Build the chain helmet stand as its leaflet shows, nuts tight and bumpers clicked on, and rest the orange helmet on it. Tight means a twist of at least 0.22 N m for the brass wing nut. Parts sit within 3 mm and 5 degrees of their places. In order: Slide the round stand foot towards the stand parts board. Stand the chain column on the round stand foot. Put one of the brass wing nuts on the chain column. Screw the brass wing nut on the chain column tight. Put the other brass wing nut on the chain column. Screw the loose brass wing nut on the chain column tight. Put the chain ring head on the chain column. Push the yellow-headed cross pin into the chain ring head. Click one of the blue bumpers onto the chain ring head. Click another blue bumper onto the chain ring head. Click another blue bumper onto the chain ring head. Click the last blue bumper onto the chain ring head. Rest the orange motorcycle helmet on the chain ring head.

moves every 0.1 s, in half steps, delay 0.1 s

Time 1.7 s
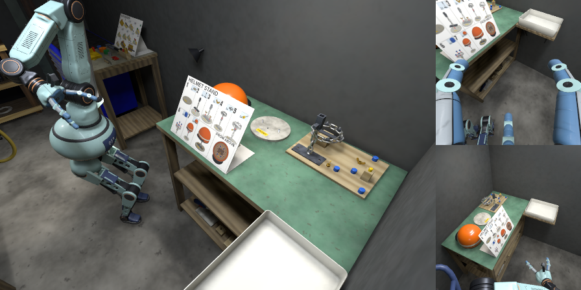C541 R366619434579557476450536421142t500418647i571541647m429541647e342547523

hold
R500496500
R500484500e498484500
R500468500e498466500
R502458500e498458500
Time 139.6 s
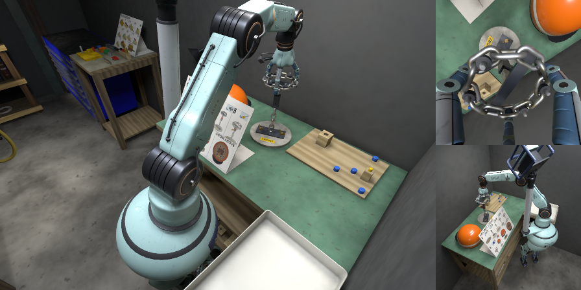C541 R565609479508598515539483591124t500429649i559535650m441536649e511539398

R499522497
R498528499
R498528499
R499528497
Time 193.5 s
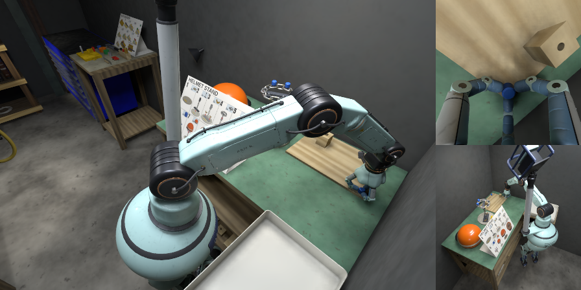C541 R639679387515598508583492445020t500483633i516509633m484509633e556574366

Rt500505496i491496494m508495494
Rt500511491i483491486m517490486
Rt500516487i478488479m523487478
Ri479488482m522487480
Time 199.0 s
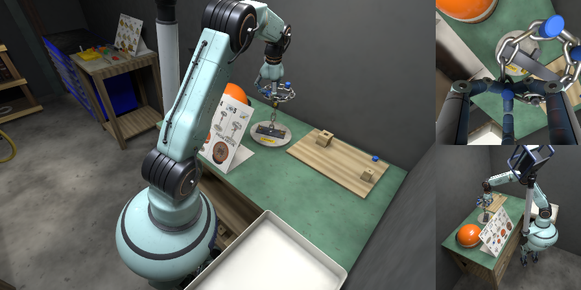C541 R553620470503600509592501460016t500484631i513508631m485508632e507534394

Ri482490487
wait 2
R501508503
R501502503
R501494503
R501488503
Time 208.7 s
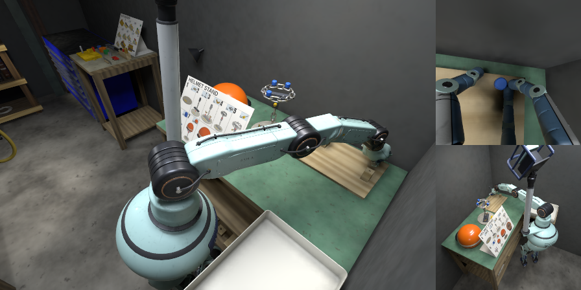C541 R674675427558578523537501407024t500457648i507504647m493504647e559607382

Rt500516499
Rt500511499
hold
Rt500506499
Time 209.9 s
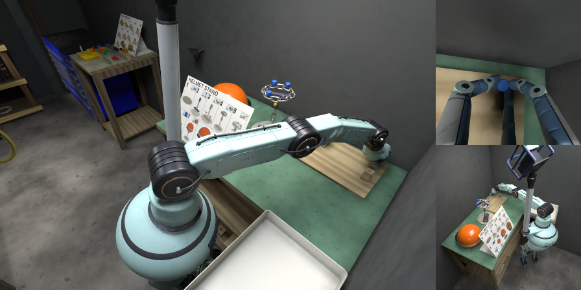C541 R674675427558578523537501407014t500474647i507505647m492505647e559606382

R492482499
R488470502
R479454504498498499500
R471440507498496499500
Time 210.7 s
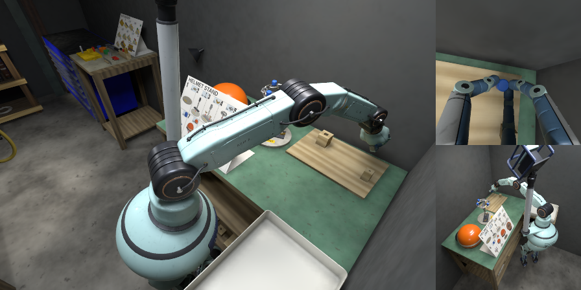C541 R662651430558577526542499409014t500474647i507505647m492505647e551572381

R437408528499488502500
R433416526497488501500
R425420530497486501500
R421426530499484502500
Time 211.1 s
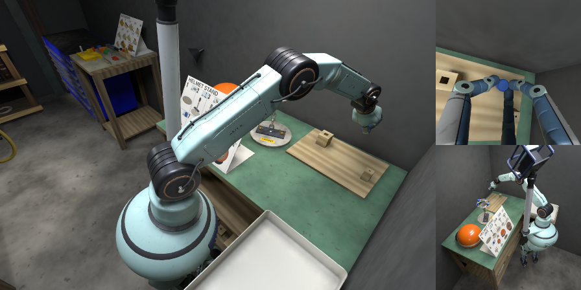C541 R646632436555578530550498414014t500474647i507505647m492505647e539553380

R413432531499484502500
R412440531497482501500
R409444532497482501500
R405448532497480501500
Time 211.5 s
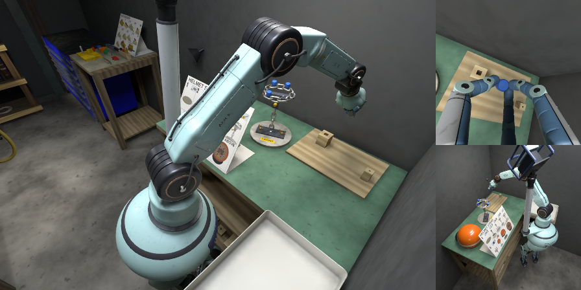C541 R626618442551578536561497421014t500474647i507505647m492505647e525538377

R402452533497480501500
R401456535499480502500
R401462535500480500500
R401468535498482499500
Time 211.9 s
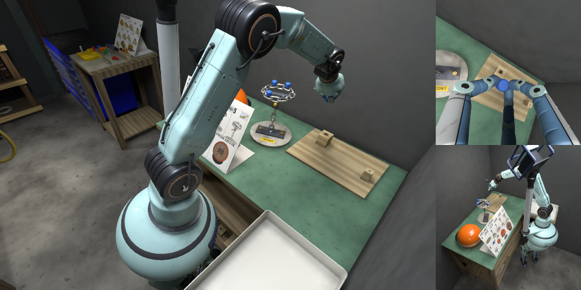C541 R604609449546578543572496431014t500474647i507505647m492505647e511528373

R403478536497482501500
R407488537499482502500
R414498536499484502500
R420506532499488502500
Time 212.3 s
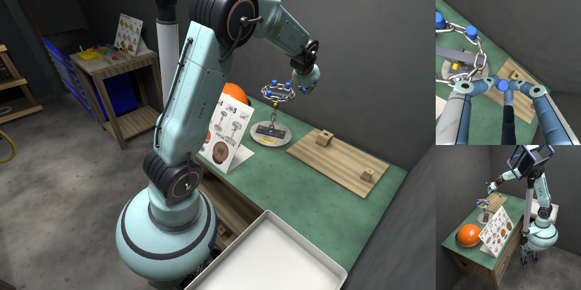C541 R583606456541578547580494440014t500474647i507505647m492505647e501523371

R432512528500490500500
R445516523500490500500
R463518517
R476516510499496502500
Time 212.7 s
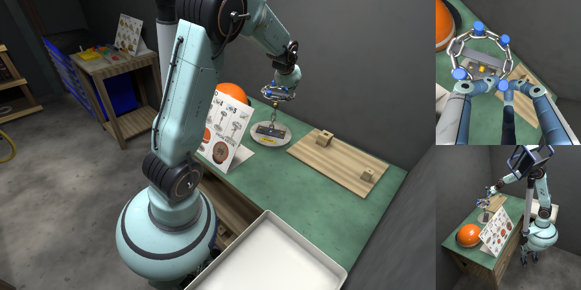C541 R571609461538578550583494445014t500474647i507505647m492505647e497522370

R490512504
R497508503
hold
hold
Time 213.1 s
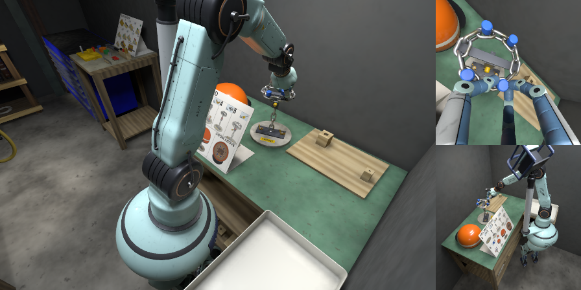C541 R569611462537578550584494446014t500474647i507505647m492505647e497522371

hold
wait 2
R502502501498500499500
R504506502496500498500
R501510503
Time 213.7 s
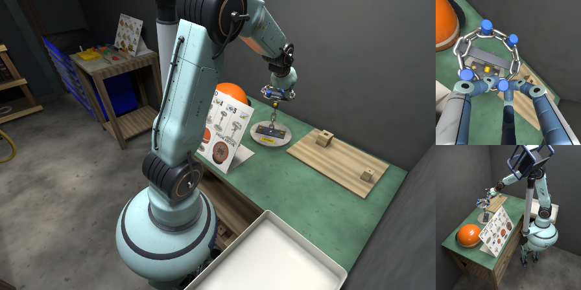C541 R570611462537579549584493446014t500474647i507505647m492505647e498522372

R499512502
R500514500
R500514500
R502514501
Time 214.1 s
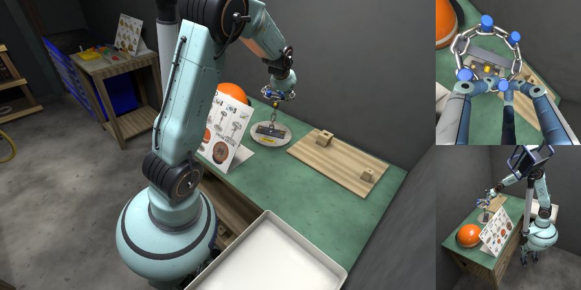C541 R569614462538579549584493446014t500474647i507505647m492505647e498523373

R502516501
R501514503
R501514503
R503514503
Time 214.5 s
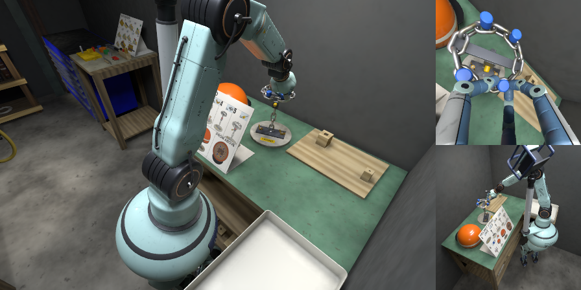C541 R570616462538579549584493446013t500474647i507505647m493505646e499523373

hold
hold
R501504503t500498500i499499500m499498501
R503498503i498498499m498496501
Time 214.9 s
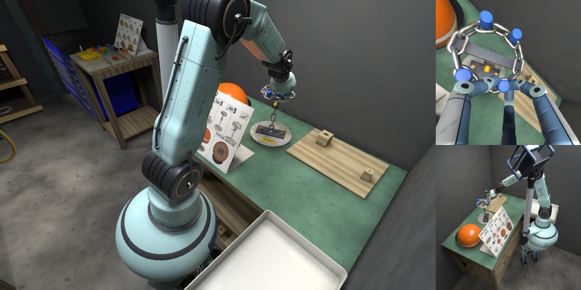C541 R570616462538579549584493446014t500474646i508505647m493505646e499523373

R503494503t500498500i498497499m498495501
R502490501t500501500i497496498m499494500
Rt500504499m501494499
Rt500507499m504495497
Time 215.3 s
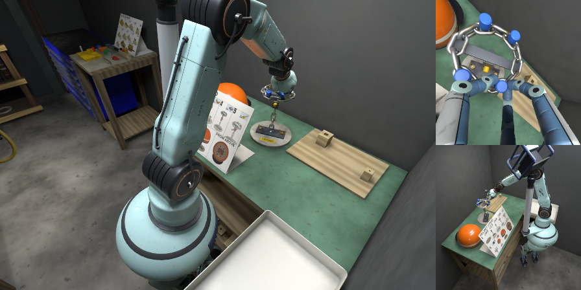C541 R570614463538579548584493446015t500471647i506503646m490503648e499523373

hold
Rt500503500i501502501m504501498
Rt500504499i502503501m505502497
Rt500506497i503503501m507502495
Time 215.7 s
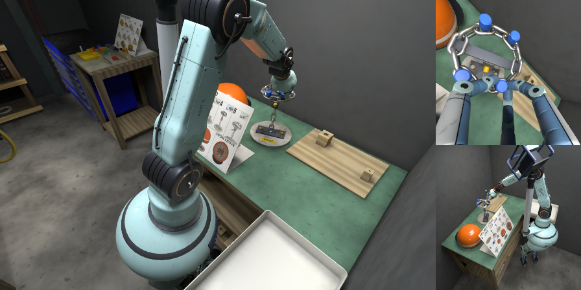C541 R570614463538579549584493446015t500472647i507505647m492505647e499523373

R500502500t500507496m507499495
R499504497t500507496i499499500m505496496
R499506497t500505497i498498499m503492498
hold
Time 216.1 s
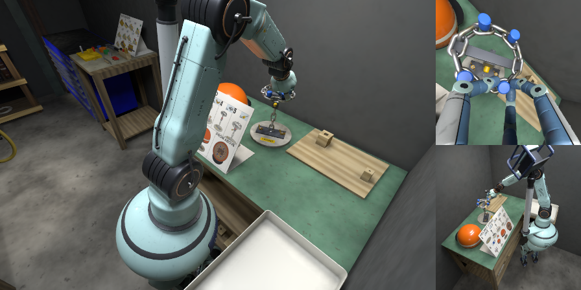C541 R570615463538579549584493446014t500475645i509505648m496508645e499523373

hold
hold
hold
hold
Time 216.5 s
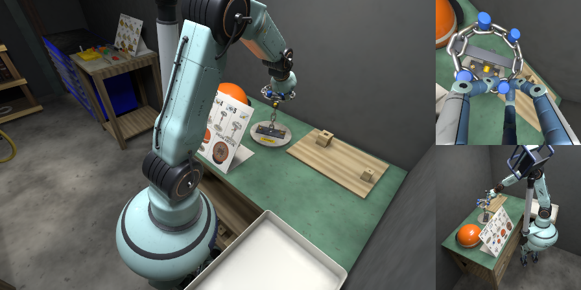C541 R570615462538579549584493446013t500475645i509505647m495507646e499523373

Rt500499501i499500500m499498501
Rt500500501i499500500m501500500
Rt500498500i502501500m498501500
Rt500497500i504502500m497502499
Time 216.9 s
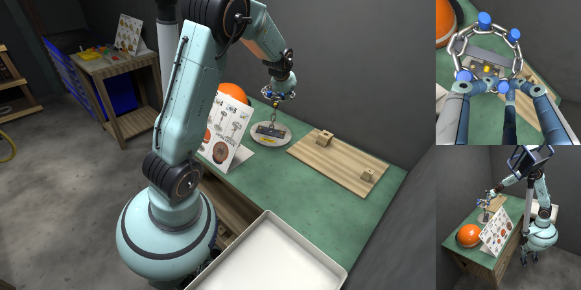C541 R570615462538579549584493446016t500473646i510505648m495508646e499523373

Rt500487501i510506496m488505496
Rt500482502i517510492m479509492
Rt500485501i519511492m478509493
Rt500494500i511507491m487505492
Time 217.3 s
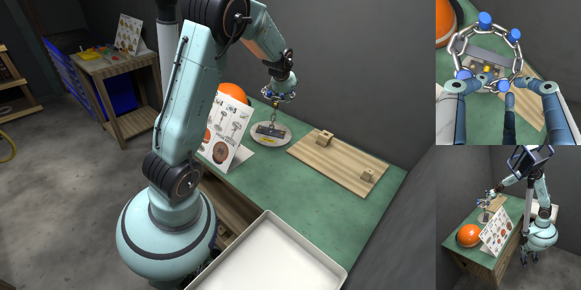C541 R570615462538579549584493446049t500456647i523513641m478515639e499523373

Rt500501499i504503493m495501494
Rt500505496i500500495
Rt500507493
Rt500508490m500500499
